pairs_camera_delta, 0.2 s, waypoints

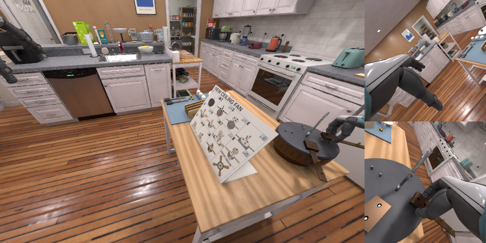R 667 65 538, 2 78 63, 44 -57 69, 34, tips 15 22 124, 21 71 125, 4 71 125. L -393 -149 305, -1 52 86, 5 86 -51, 96, tips 15 12 123, 21 -106 124, 4 -106 125. Base. Head 0 39. Camera 543, 0 -78 -63

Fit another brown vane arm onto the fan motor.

R: position x=-1 y=+3 z=+4 rotation rx=-0.5 ry=+0.2 rz=-0.8 grip=-15 thumb thumb_x=+1 thumb_y=+25 thumb_z=-7 index index_x=-1 index_y=-17 index_z=-5 middle middle_x=+0 middle_y=-10 middle_z=-4 | L: position x=+0 y=+0 z=+0 | base forward=+0 left=+0 turn_left=+0.0 | head pan=-0.1 tilt=+0.1
